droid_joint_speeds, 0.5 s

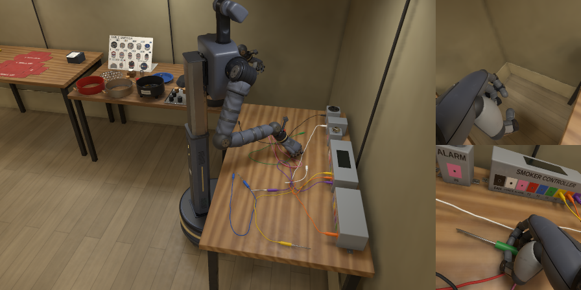R joints -31 18 1 121 -12 -57 75, 361 -322 850, 27 20 -94, 62 -79 1, 1, tips 17 34 106, 19 56 109, 6 44 64, -10 42 57, -22 41 52. L joints -11 35 17 128 35 -78 42, 441 350 1024, 14 -31 -94, -91 -42 0, 12, tips 17 -27 107, 17 -66 108, 6 -44 74, -10 -40 66, -21 -39 60. Torso joints 830. Base. Camera -518 -1590 2032, 25 76 -60, 95 -32 -1

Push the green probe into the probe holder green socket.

[-0.25, 0.00, 0.37, 0.31, 0.03, -0.18, 0.13, 1.00, -0.001, -0.016, 0.009, -0.003, 0.013, 0.010, 0.000, 0.001, -0.002, -0.002, 0.002, -0.002, -0.001, 0.002, -0.002, 0.00, 0.00, 0.00, 0.00, 0.00, 0.00, 0.00, 0.87, 0.000, 0.000, 0.000, 0.000, 0.000, 0.000, 0.000, 0.000, 0.000, 0.000, 0.000, 0.000, 0.000, 0.000, 0.000, 0.001, 0.000, 0.000, 0.000]
